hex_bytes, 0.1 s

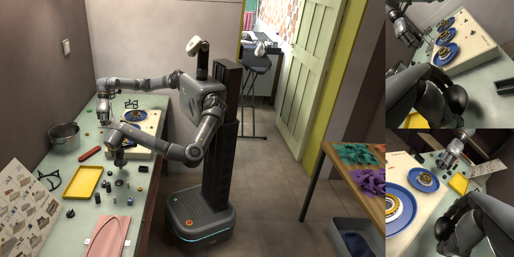R -475 820 1467, -1 100 -1, 3 -1 -100, 46, tips 16 10 123, 26 74 124, 6 72 125, -13 42 56. L -329 869 1157, 1 100 2, 29 2 -96, 60, tips 16 -6 123, 27 -83 125, 6 -82 124, -14 -43 57. Base. Camera 1762, 2 50 87, 100 -4 0

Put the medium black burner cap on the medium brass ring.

9007E38037F9807781AB780080080080080080080080080080080080080080080080080080085E800800800800800800800800800800800800800800800
